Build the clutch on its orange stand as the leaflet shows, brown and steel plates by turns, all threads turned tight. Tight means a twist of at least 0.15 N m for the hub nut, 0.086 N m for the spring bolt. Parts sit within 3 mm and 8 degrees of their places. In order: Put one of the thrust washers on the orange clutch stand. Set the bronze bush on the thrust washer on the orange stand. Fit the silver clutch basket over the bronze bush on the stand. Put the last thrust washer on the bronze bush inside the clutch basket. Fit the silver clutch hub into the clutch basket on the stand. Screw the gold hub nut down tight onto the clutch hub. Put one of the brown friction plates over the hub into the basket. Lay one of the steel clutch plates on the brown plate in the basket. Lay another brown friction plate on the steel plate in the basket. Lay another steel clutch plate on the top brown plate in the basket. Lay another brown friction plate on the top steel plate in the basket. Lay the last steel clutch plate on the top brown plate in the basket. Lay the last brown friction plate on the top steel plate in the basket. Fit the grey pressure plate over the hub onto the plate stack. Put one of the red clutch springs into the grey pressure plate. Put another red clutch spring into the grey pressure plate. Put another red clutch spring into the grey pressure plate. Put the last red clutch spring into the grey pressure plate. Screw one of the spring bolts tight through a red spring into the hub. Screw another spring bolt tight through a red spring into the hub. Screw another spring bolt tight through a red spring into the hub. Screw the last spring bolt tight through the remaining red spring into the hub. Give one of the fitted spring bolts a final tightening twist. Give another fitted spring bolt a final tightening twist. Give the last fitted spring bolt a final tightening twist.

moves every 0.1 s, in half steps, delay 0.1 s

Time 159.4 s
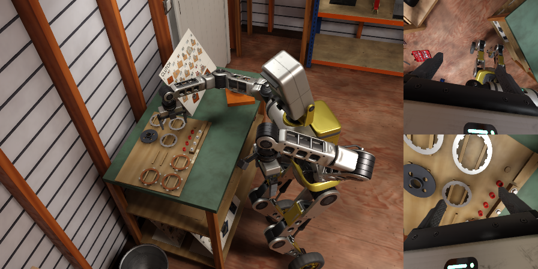C548 R424858581501600500596499527110e487816611 L524766432500600500473500596110e590739422

R467548475499504503500
R483548487499504503500
R494540494
R497528499
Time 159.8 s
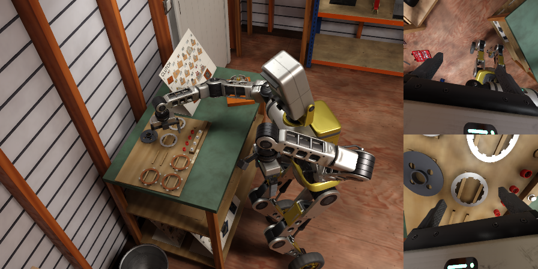C548 R418868576500600500597500524110e484819605 L524766432500600500474500596110e590739422

R498516501
R500504500
hold
hold
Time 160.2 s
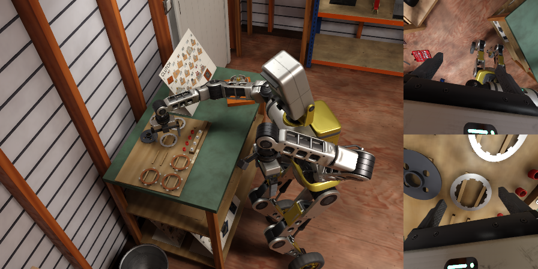C548 R418871576500600500597500524110e484820605 L524766432500600500473500596110e590739422

R500510500500504500491
R500520500500506500500
R500522500500504500500
R502516499
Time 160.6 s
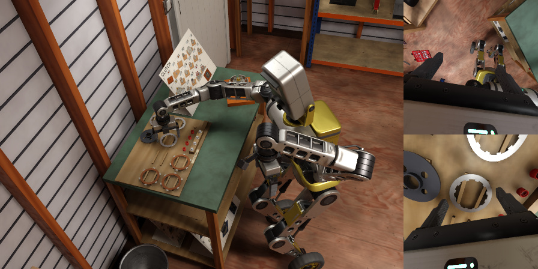C548 R418874576500600500598500521101e484821604 L524766432500600500473500596110e590739422

R501508497
hold
hold
hold
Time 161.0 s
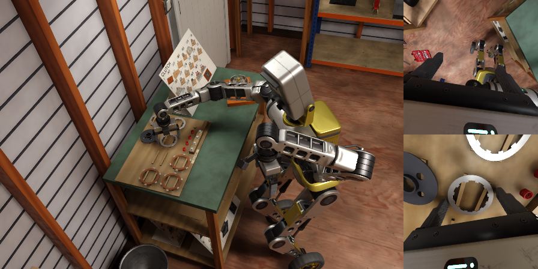C548 R418875576500600500598500521101e484822604 L524766432500600500473500596110e590739422

R500500500500502500497
R500500500500502500496
hold
R500500500500498500497
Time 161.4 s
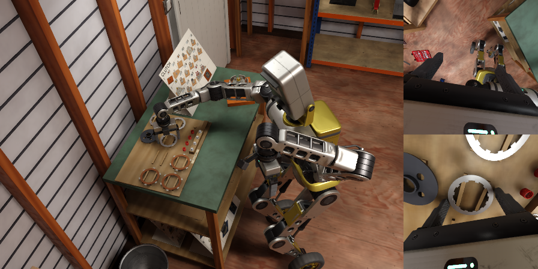C548 R418875576500600500598500520097e484822604 L524766432500600500473500596110e590739422

hold
R500500500500500500497
hold
R500500500500500500497
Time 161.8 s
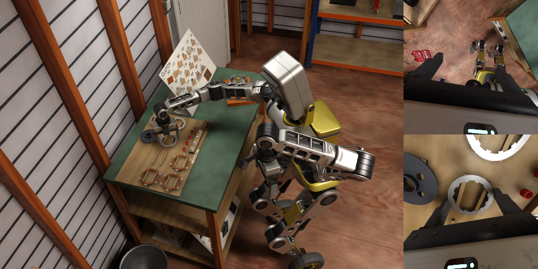C548 R418875576500600500598500521091e484822604 L524766432500600500473500596110e590739422

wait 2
R501488502500500500496
R502466503500500500509
R514448513
R535442528500502500500e524474549
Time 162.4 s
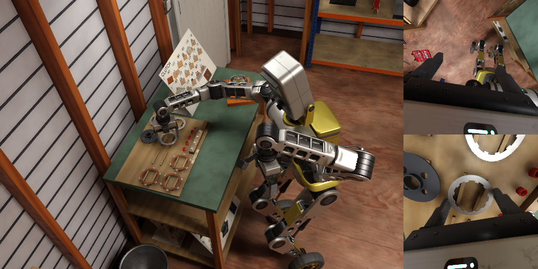C548 R419869577500600500598500521091e485820606 L524766432500600500473500596110e590739422

R555450547
R571464558499502498500
R579474565499502498500
R581478568
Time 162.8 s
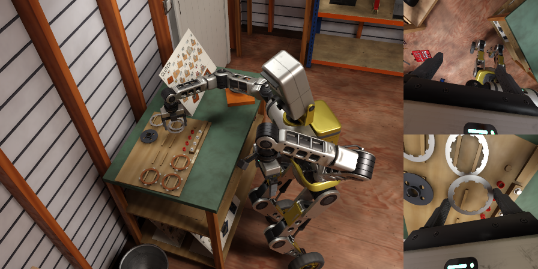C548 R433860589499600500598501519091e497815623 L524766432500600500473500596110e590739422

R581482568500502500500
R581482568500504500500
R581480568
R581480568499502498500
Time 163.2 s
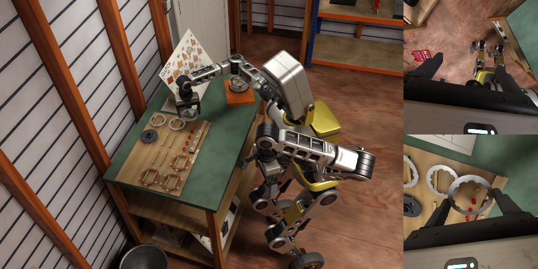C548 R451856605499600500598501518091e516804638 L524766432500600500473500596110e590739422

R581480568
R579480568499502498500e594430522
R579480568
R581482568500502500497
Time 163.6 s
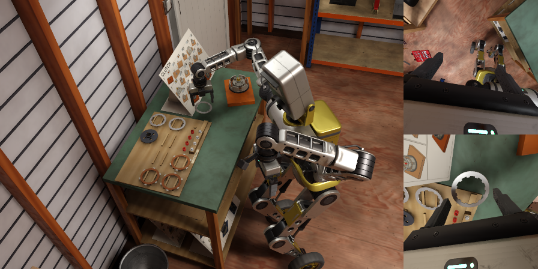C548 R469852620500600500599501516090e537789643 L524766432500600500473500596110e590739422

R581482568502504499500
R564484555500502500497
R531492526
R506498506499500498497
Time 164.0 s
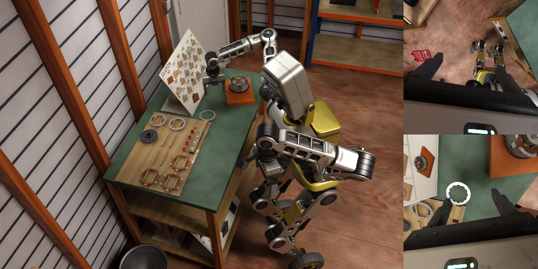C548 R482849631499600500599501515083e552779642 L525766432500600500473500596110e590739422

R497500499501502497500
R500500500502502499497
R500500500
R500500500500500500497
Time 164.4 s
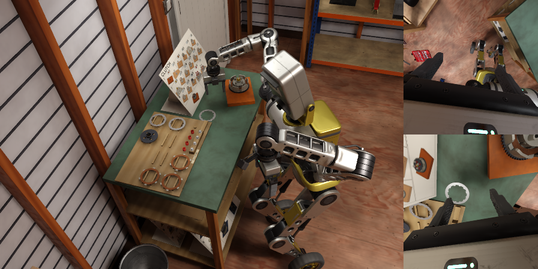C548 R482849631500600500599500514077e552779642 L524766432500600500474500596110e590739422

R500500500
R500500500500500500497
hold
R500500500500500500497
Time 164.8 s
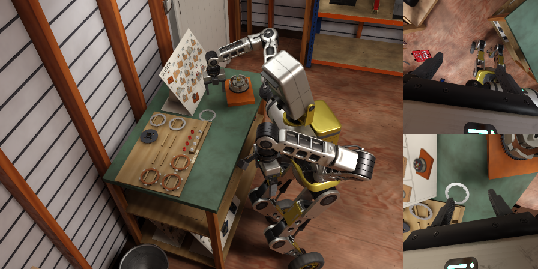C548 R482849631500600500599500514071e552779642 L524766432500600500473500596110e590739422

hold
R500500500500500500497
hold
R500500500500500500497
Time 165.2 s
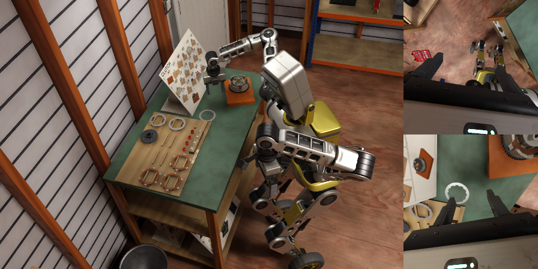C548 R482849631500600500599500514065e552779642 L524766432500600500473500596110e590739422

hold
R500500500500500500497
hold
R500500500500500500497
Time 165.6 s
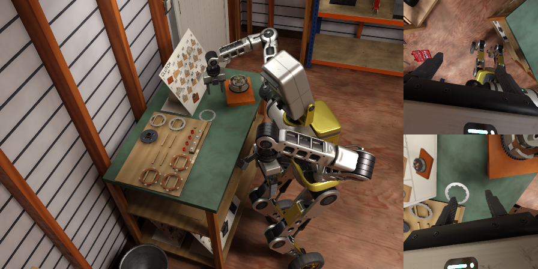C548 R482849631500600500599500514059e552779642 L524766432500600500473500596110e590739422

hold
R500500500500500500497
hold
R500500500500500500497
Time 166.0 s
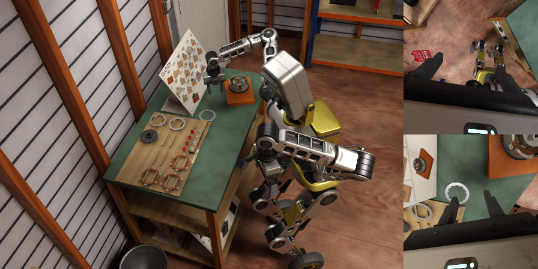C548 R482849631500600500599500514053e552779642 L524766432500600500473500596110e590739422

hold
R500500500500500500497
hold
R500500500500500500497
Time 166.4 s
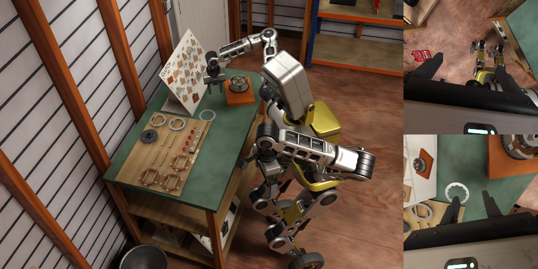C548 R482849631500600500599500514047e552779642 L524766432500600500473500596110e590739422

hold
R492508493500500500540
R476524479500502500540
R460540468500502500540
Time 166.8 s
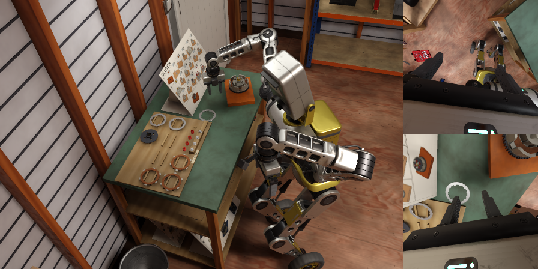C548 R480851629500600500599500514077e549781642 L525766432500600500473500596110e590739422

R452554461500502500524
R455562462500504500500
R463564468
R474560478
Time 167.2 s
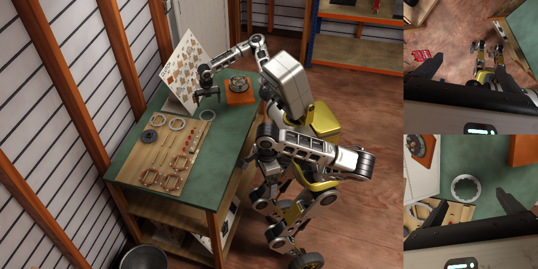C548 R470864621500600500599500512101e536789643 L524766432500600500473500596110e590739422

R486554487501502502500
R494544494
R499534498
R500522500500500500500
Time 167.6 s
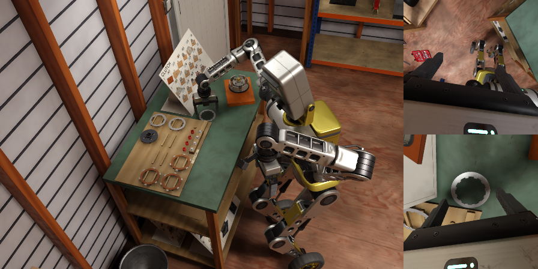C548 R468874619500600500599500511101e531793642 L524766432500600500474500596110e590739422

R500510500
hold
hold
R500510500
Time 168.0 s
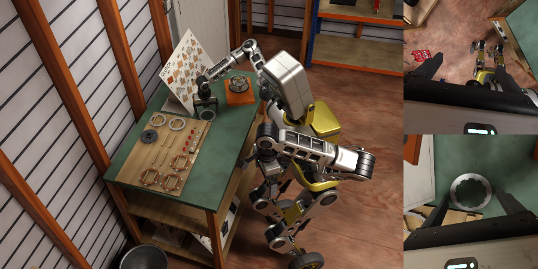C548 R468875619500600500599500511101e530793642 L524766432500600500473500596110e590739422

R502518499501500502500
R502520499
R500514500
hold
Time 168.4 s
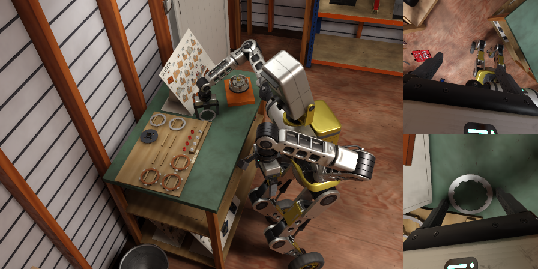C548 R468879619499600500599501511101e530794642 L524766432500600500473500596110e590739422

hold
R500502500500500500497
hold
R500502500500500500497
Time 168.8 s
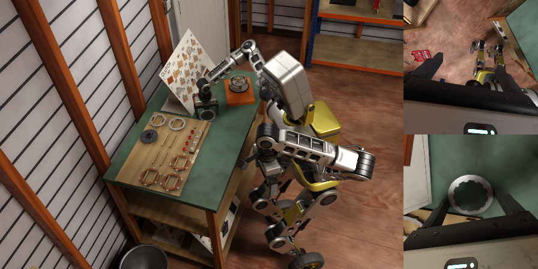C548 R468879619499600500599501511098e530794642 L524766432500600500473500596110e590739422

hold
R500502500500500500497
hold
R500502500500500500497
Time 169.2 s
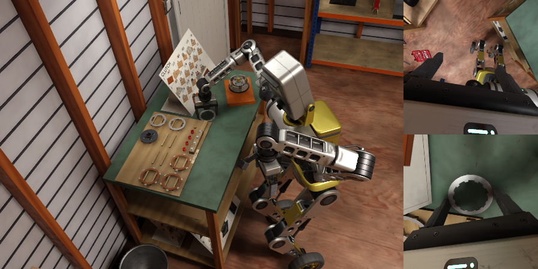C548 R468879619499600500599501511091e530794642 L524766432500600500474500596110e590739422

hold
R500498500
R501478502
R502454503
R513434511
R526426522
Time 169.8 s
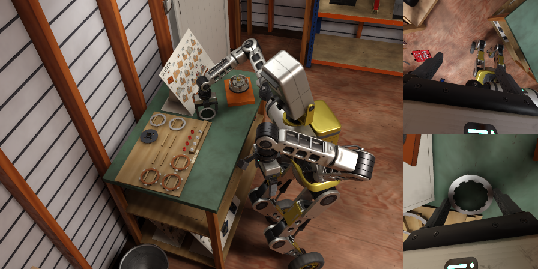C548 R469873619499600500599501511091e533790643 L524766432500600500473500596110e590739422

R545430538e564454500
R561440553e576454495
R571452558
R575458561
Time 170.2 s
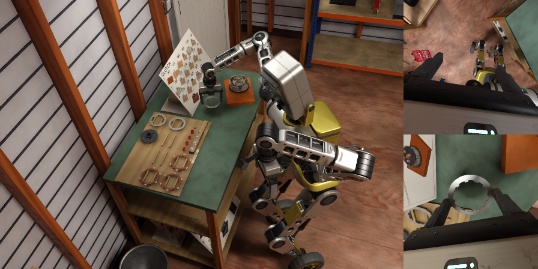C548 R480858629499600501599501511091e550780642 L524766432500600500474500596110e590739422

R576462562499502498500
R574462563
R574462563
R572464560
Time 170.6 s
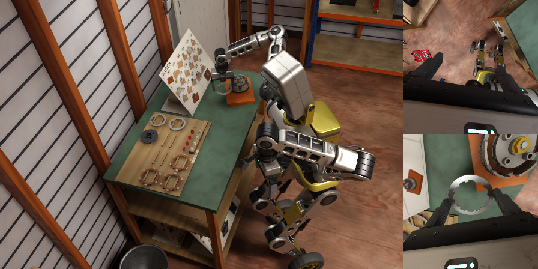C548 R496850643500600500599500510091e567772636 L524766432500600500473500596110e590739422

R566468554
R558476547
R546494540
R534512531
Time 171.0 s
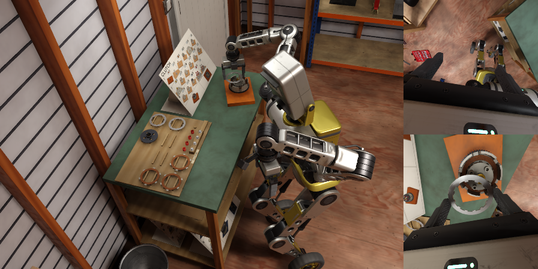C548 R510844655500600500599500510091e576770632 L524766432500600500473500596110e590739422

R520522518
R508524507
R501514502
R500504500
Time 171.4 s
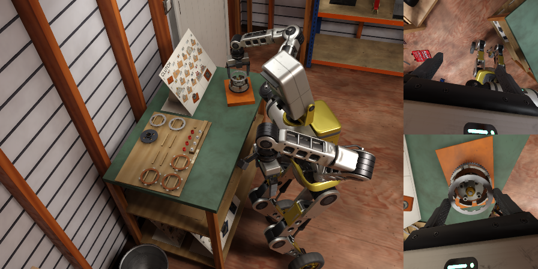C548 R514848658500600500599500510091e577772632 L524766432500600500473500596110e590739422

hold
hold
R500518500
R499536503
R499536503e496518509
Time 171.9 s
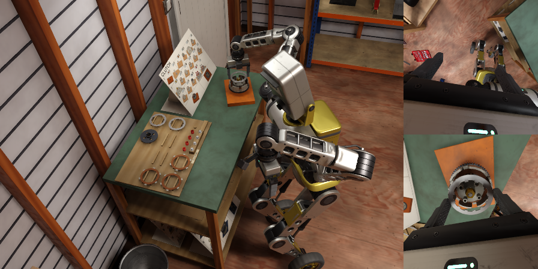C548 R514851658500600500599500510091e576773633 L524766432500600500473500596110e590739422

R500524500
R499512498
hold
hold
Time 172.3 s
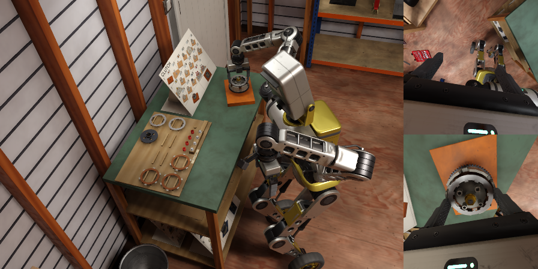C548 R513856658500600500599500510091e576775634 L524766432500600500474500596110e590739422

hold
R501500502500498500519
hold
R500500500
hold
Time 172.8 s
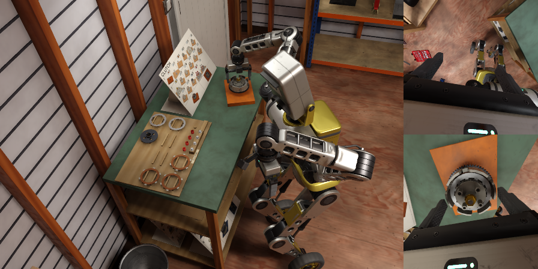C548 R514856659500600500599500511110e576775634 L524766432500600500473500596110e590739422

hold
hold
R500470500
R497440495
R483438471
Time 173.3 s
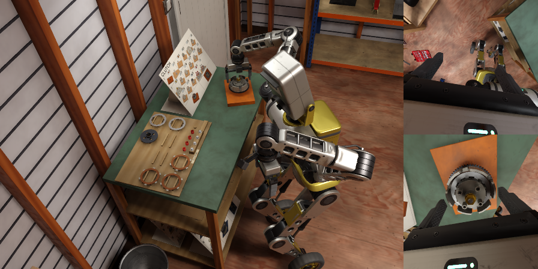C548 R513851658500600500599500511110e577772632 L524766432500600500474500596110e590739422

R464452442
R451476424
R444500412498498501500
R442510409
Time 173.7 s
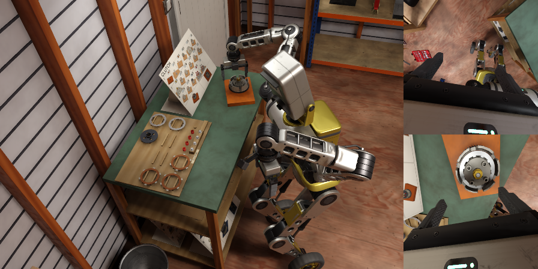C548 R505843645500600501599500511110e573769633 L524766432500600500473500596110e590739422

R442512409
R445512409500498500500
R445510409e432522526
R442510409
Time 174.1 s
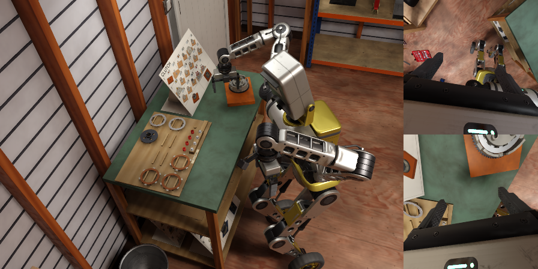C548 R493845624500600501599500513110e559771638 L524766432500600500473500596110e590739422

R442512409499498498500
R443512410
R444510408
R444510408
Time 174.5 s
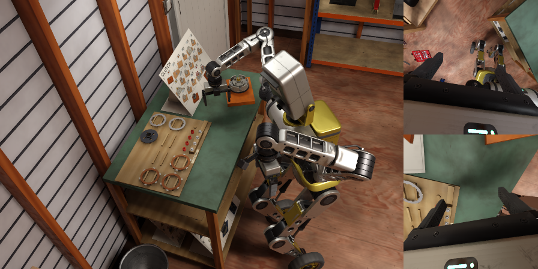C548 R481847604501600500599499514110e538783642 L524766432500600500474500596110e590739422

R444512408498498501500
R443512410
R444512408500498500500e386622446
R443512406e392596429
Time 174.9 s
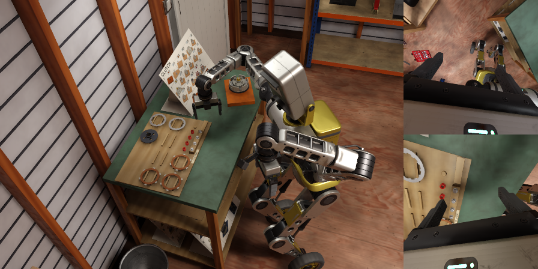C548 R469850584500600500599500514110e513810635 L524766432500600500474500596110e590739422

R443512406e402556423
R446512407500496500500e417524428
R444510408e424502429
R444510408e430490427
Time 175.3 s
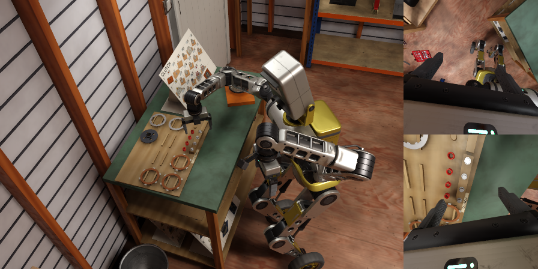C548 R456852563501600500599499516110e493817618 L524766432500600500474500596110e590739422

R444512408499498503500e437490423
R442512409
R443510410
R445512409498498501500
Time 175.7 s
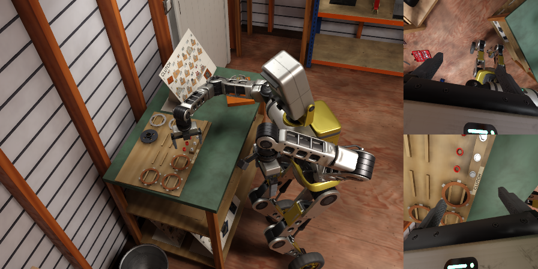C548 R444854543500600500599500516110e480816599 L524766432500600500473500596110e590739422

R444512408
R445512409498498501500
R447516413
R453530428498498501500
